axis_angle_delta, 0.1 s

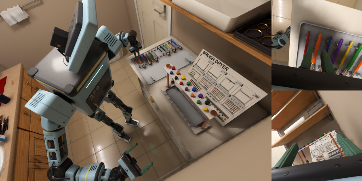R 506 -249 222, 51 73 45, 86 -41 -31, 99. L 92 518 70, 1 0 -100, 63 78 0, 22. Base. Camera 632 -273 906, -38 42 -82, 89 41 -20

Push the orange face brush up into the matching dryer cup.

right position: 0.0 0.0 0.0
left position: 0.2 -0.1 -0.6; rotation: 0.78 0.61 -0.11 0.2
base: 0.0 0.0 0.0
